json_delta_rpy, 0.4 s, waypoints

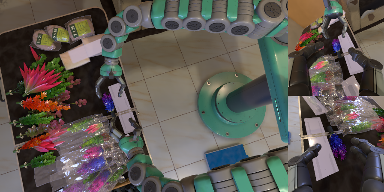R 867 -19 70, 20 77 -60, 97 -8 22, 72, tips 0 -45 146, 12 44 147, -12 44 147. L 813 121 157, 28 -82 -50, -87 0 -49, 60, tips 0 39 145, 12 -38 146, -12 -39 146. Camera 736 204 1028, -2 -20 -98, -99 11 0

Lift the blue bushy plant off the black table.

{"right": {"position": {"x": 12.3, "y": 10.6, "z": -22.0}, "rotation": {"roll": -6.8, "pitch": 0.3, "yaw": 6.7}, "thumb": {"thumb_x": 0.0, "thumb_y": 0.1, "thumb_z": 0.0}, "index": {"index_x": 0.0, "index_y": 0.3, "index_z": 0.0}, "middle": {"middle_x": 0.0, "middle_y": 0.3, "middle_z": 0.0}}, "left": {"position": {"x": 0.0, "y": 0.1, "z": 0.1}, "thumb": {"thumb_x": 0.0, "thumb_y": 0.2, "thumb_z": 0.0}, "middle": {"middle_x": 0.0, "middle_y": -0.6, "middle_z": 0.0}}}
